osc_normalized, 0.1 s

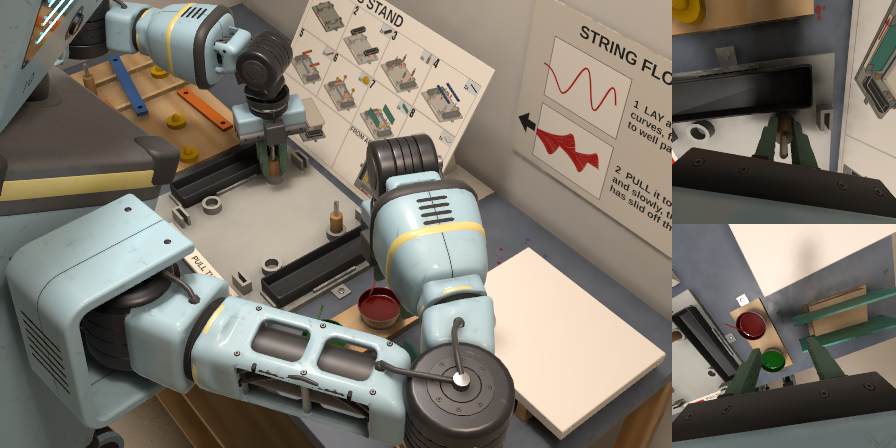R 393 -317 147, 0 0 -100, -33 -94 0, 62. L 531 80 41, 0 -1 -100, 89 -46 1, 19. Base. Camera -193 -803 995, 51 51 -69, 71 -71 -1

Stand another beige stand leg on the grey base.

[0.000, 0.000, 0.000, 0.000, 0.000, 0.000, -0.13, 0.000, 0.000, 0.000, 0.000, 0.000, 0.000, 0.42, 0.000, 0.000, 0.000]
